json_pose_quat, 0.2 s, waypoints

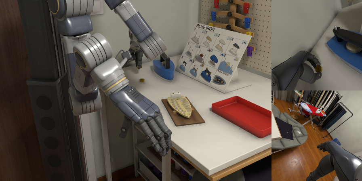R 302 -420 1040, 0 0 -100, 94 -34 0, 96, tips 15 -12 123, 21 106 124, 4 106 125, -13 107 122, -28 104 102. L 138 559 878, -1 0 -100, 22 -98 0, 17, tips 14 -30 124, 24 -62 126, 5 -61 125, -10 -43 56, -22 -42 51. Base. Camera 394 -1030 1441, -16 90 -41, 99 16 -4
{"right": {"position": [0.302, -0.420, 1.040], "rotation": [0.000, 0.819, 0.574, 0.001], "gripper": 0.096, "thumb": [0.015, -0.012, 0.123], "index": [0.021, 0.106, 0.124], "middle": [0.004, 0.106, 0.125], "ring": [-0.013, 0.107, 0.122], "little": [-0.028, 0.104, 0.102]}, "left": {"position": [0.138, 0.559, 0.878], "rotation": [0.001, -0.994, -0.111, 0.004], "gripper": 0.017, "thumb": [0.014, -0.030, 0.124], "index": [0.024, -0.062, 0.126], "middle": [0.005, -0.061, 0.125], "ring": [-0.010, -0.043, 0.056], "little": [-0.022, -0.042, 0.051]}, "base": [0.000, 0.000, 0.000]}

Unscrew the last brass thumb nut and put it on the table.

{"left": {"position": [0.139, 0.559, 0.854], "rotation": [0.003, -0.999, -0.044, 0.000], "gripper": 0.002, "thumb": [0.017, -0.052, 0.117], "index": [0.022, -0.048, 0.121], "middle": [0.005, -0.052, 0.121]}}
